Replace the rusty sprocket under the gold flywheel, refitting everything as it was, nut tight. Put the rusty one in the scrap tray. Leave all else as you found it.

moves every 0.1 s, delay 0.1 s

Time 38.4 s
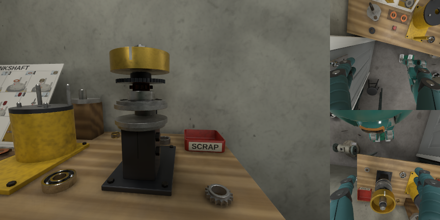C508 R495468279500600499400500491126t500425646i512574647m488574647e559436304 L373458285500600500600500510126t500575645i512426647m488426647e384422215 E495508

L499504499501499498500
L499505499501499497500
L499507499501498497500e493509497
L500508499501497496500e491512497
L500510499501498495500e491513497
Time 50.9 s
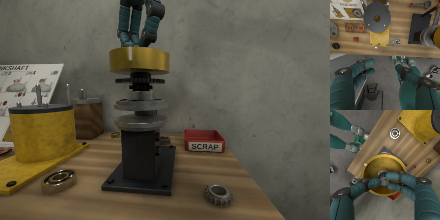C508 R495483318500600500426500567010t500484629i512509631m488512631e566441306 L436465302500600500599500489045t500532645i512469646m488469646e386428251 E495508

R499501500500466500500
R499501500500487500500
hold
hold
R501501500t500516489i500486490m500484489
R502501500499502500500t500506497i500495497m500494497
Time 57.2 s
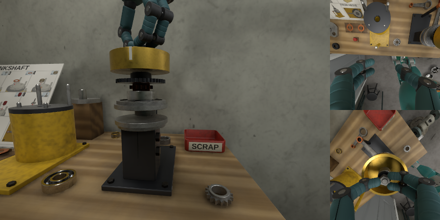C508 R495482317500600500582500443012t500483629i512513631m488511630e567429301 L436465302500600500599500489045t500532645i512469646m488469646e386428251 E495508

R500501499500440500500
R500501499501440500500
R500501499500440500500
R500501499500440499500e499511505
R500501499500439499500
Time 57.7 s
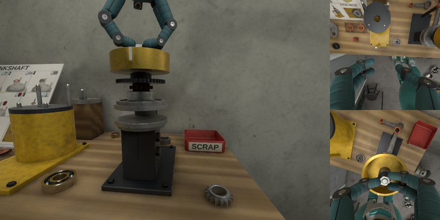C508 R495482317500600500588500548012t500483629i512513631m488511630e567436304 L436465302500600500599500489045t500532645i512469646m488469646e386428251 E495508

R500501499500439500500
R500501499500440500500e500510504
R500501499500440500500
R499501499500440499500
R499501499500440499500e497508503
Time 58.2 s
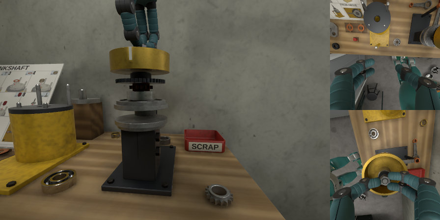C508 R496482318500600500496500600012t500484629i512514631m488511630e567441306 L436465302500600500599500489045t500532645i512469646m488469646e386428251 E495508

R500501499500440500500e501497499
R500501498500439500500
R500501498500444499500
R500501498500464499500
hold
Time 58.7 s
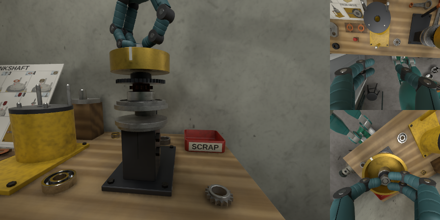C508 R496482317500600500412500547012t500484629i512514631m488512631e566443307 L436465302500600500599500489045t500532645i512469646m488469646e386428251 E495508

Ri500492496
R500501498500500500500
Rt500504498i500494497m500497499
R500501499t500501499i500498499m500499499
R500501499499502500500t500499500i500501500m500501500
R500501499500503500500t500498500i500502500m500502500
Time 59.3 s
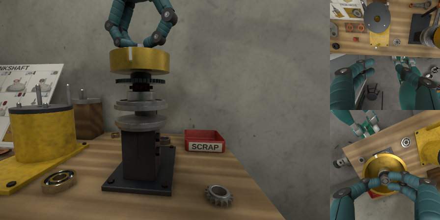C508 R496482318500600500409500542012t500484629i512514631m488512631e566443307 L436465302500600500599500489045t500532645i512469646m488469646e386428251 E495508

R500501499500508500500t500496500i500504500m500504500
R500501500500526500500t500495500i500505500m500505500e502492497
R500500500500545501500i500505500m500508500
R500499500500555501500i500503500m500506500
R500500500500557500500m500503500
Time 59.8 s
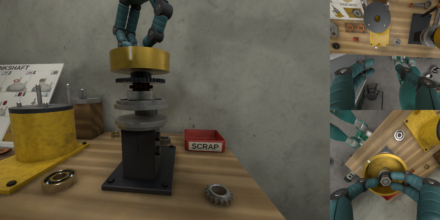C508 R496482317500600500447500584025t500479629i512520631m488520631e567440306 L436465302500600500599500489045t500532645i512469646m488469646e386428251 E495508

R500500500499557500500
R499500500500557501500e501488495
R500500500500556501500
R500500500500557501500
R500500500500557500500
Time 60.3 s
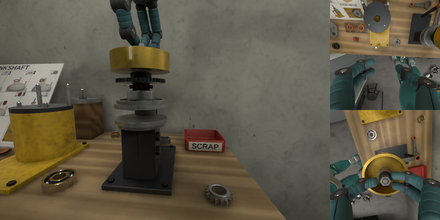C508 R496482317500600500536500593026t500478629i512520631m488521631e568435304 L436465302500600500599500489045t500532645i512469646m488469646e386428251 E495508

R500500500500557500500e500487494
R500500500500556501500
R500500500500556501500
R500501500500556500500e500488493
R500500500500556500500
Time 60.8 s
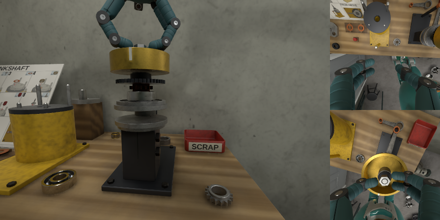C508 R495483317500600500600500505026t500478629i512520631m488521631e567429300 L436465302500600500599500489045t500532645i512469646m488469646e386428251 E495508

R500499500500556501500
R500499501500556501500
R500500500500557500500e497486491
R500500500500557500500
R500500500500557501500
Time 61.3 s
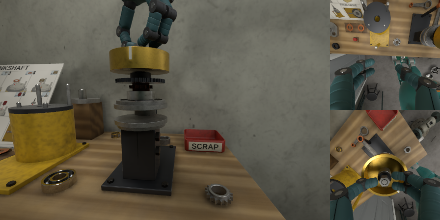C508 R495482317500600500554500416026t500478629i512520631m488521631e566422296 L436465302500600500599500489045t500532645i512469646m488469646e386428251 E495508

R500500500500556501500
R501500500500556500500e495486490
R500500500500556500500
R499500500500556501500e498494495
R500500500500557501500e500500500
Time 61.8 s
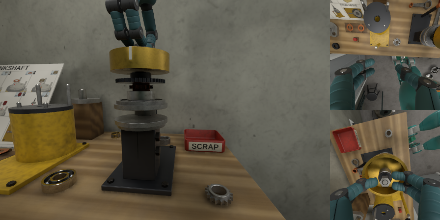C508 R495482317500600500456500410026t500478629i512520631m488521631e565416292 L436465302500600500599500489045t500532645i512469646m488469646e386428251 E495508

R501500501500556501500e500499500
R500500500500556501500
R500500500500556500500
R500500500500553500500
R500500500500534501500
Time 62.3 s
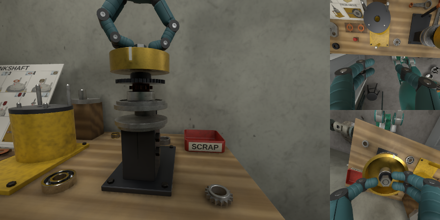C508 R495483317500600500400500490026t500478629i512520631m488521631e563413289 L436465302500600500599500489045t500532645i512469646m488469646e386428251 E495508

hold
hold
hold
Rt500505501i500495500m500496500
R499500500t500506501m500495500
R499500501500499500500t500506500i500495500m500495500
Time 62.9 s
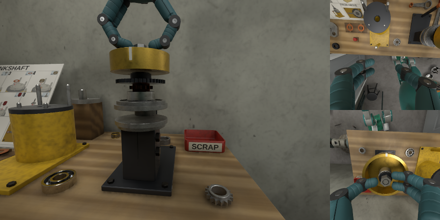C508 R495483317500600500400500501022t500480630i512519631m488519631e563412289 L436465302500600500599500489045t500532645i512469646m488469646e386428251 E495508

Ri500495500m500495500
R500500500500498500500t500498500i500495500m500495500
R500500500500497500500i500495500m500495500
R500500500500494499500i500494500m500500499
R500500500500489499500t500502499i500499499m500499499
